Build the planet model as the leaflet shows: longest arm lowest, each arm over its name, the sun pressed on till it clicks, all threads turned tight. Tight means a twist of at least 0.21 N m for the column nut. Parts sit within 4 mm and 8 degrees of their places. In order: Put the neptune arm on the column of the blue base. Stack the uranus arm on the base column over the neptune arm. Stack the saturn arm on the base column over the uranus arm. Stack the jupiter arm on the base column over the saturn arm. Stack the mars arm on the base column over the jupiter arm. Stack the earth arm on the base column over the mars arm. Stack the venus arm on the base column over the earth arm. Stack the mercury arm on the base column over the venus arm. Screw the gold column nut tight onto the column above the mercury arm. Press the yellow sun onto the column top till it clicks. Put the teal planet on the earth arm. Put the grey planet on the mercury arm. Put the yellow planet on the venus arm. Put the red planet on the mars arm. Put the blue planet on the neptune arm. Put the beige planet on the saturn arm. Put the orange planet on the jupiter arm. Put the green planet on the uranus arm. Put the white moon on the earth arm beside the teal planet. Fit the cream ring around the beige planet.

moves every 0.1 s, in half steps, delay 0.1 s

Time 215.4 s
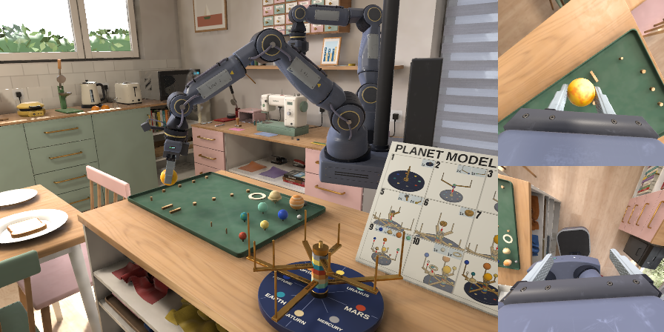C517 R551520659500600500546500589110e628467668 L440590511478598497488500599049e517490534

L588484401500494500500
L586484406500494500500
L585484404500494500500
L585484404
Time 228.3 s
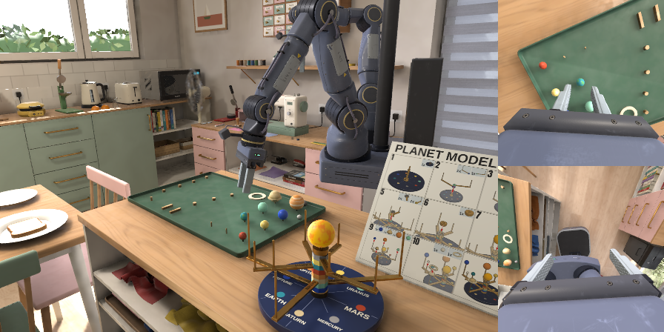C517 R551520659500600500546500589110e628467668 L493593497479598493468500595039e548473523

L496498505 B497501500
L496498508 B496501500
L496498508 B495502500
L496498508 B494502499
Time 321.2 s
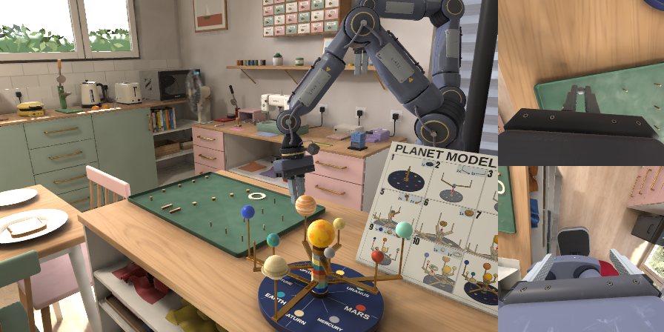C517 R605520608500600500548500588110e683467615 L532598493510598481412500452014e578480508

L464428396500548500500
L463434387500552500500
L461440384498554501500
L460446382498554501500
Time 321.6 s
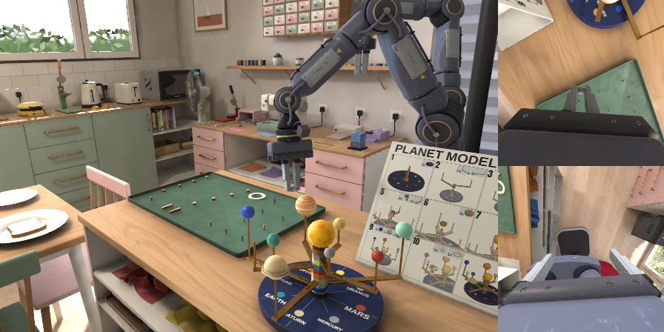C517 R605520608500600500548500588110e683467615 L524584472503598479401500485014e583477494

L461456384498554501500
L462464381498556501500
L459476381498558501500
L458486379500560500500
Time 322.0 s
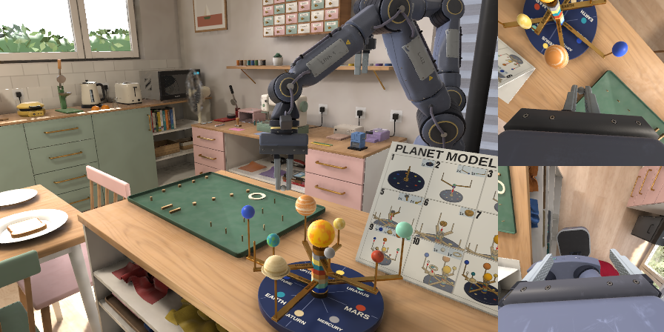C517 R605520608500600500548500588110e683467615 L516575448495598479403500523014e582479483

L458498379500560500500
L458506376498560501500
L457512375498560501500
L460516380498558501500
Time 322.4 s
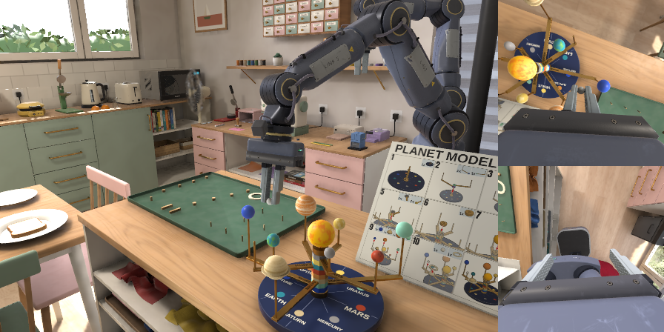C517 R605520608500600500548500588110e683467615 L507576423487598483421500561014e575490469

L467514397499550503500
L477510426499538503500
L488504460498522501500
hold
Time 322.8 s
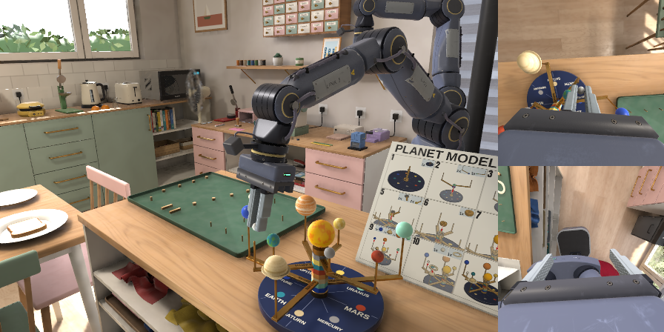C517 R605520608500600500548500588110e683467615 L500579403482598488444500583014e571503458

hold
hold
hold
hold
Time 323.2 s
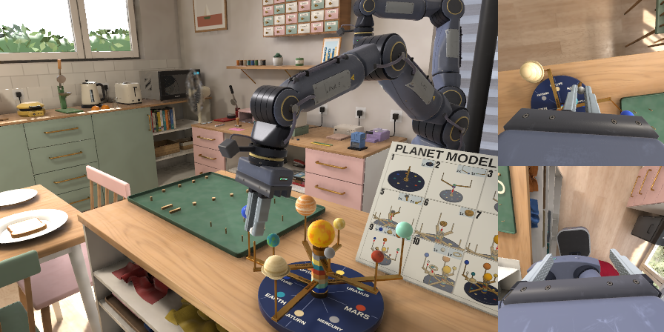C517 R605520608500600500548500588110e683467615 L500579403482598488445500583014e571503458

hold
hold
L504496502
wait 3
L503500501
L504506502
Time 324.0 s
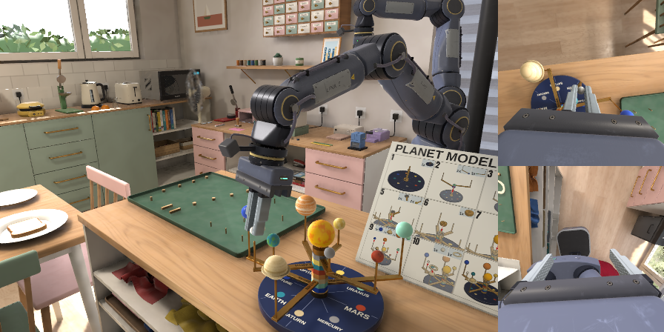C517 R605520608500600500548500588110e683467615 L500579403482598488445500583014e571503458

L504510502
L502510503
L504510502
L503510501
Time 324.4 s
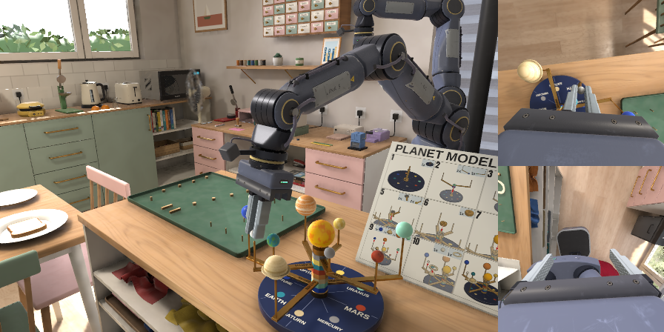C517 R605520608500600500548500588110e683467615 L500581403482598488445500583014e571503458

L503508501
L503508501
L503510501
L503510501
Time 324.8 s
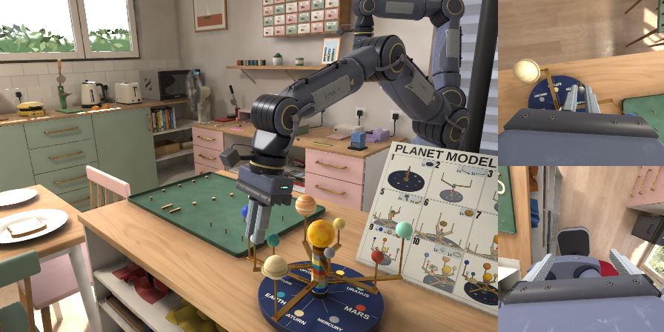C517 R605520608500600500548500588110e683467615 L500583403482598488445500583014e570504457

L503510501
hold
hold
hold
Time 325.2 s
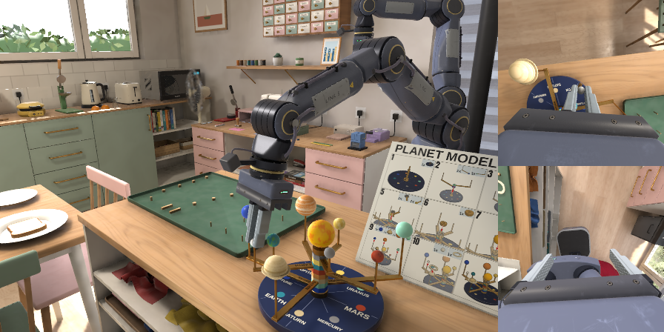C517 R605520608500600500548500588110e683467615 L500585403481597488445500583014e570504457

L503500501502500499510
hold
L503500501500500500500
hold
hold
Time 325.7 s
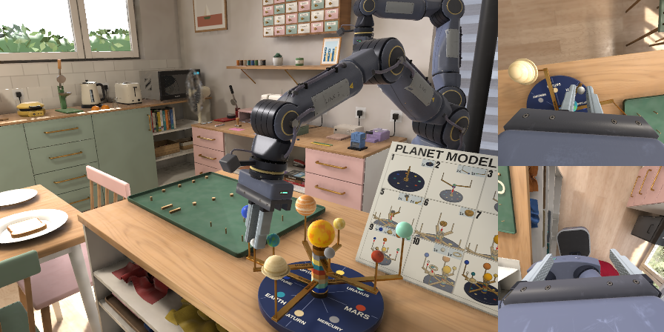C517 R605520608500600500548500588110e682467615 L500585403482598488445500583024e570505457

hold
hold
L502494503
L503470505
